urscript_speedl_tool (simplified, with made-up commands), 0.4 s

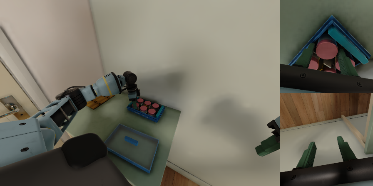R 348 259 114, 6 99 13, -89 0 46, 50. L -28 424 519, 16 99 -1, 4 0 100, 54. Base. Head 41 32. Camera 802, 0 53 85, 100 0 0

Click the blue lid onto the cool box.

right: speedl(in_tool([0.000, 0.000, 0.000, 0.00, 0.00, 0.00]), a=5)
right: rq_move(140)
left: speedl(in_tool([-0.004, -0.004, -0.028, 0.00, 0.00, 0.00]), a=5)
left: rq_move(131)
set_base([0.000, 0.000, 0.000])
set_head([0.00, 0.00])
